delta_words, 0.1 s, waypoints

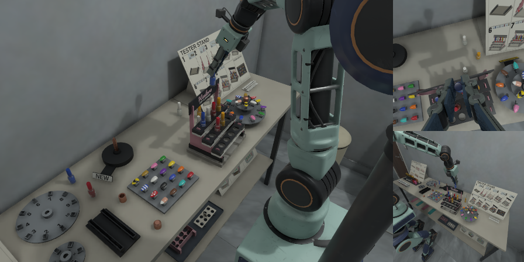R 60 476 891, -36 90 26, 58 -1 82, 13. Base. Camera 796, 0 65 76, 100 0 0

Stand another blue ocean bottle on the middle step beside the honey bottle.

R right 50 down 47 near 3 tipnear 1 cw 3 close 5 B500500500
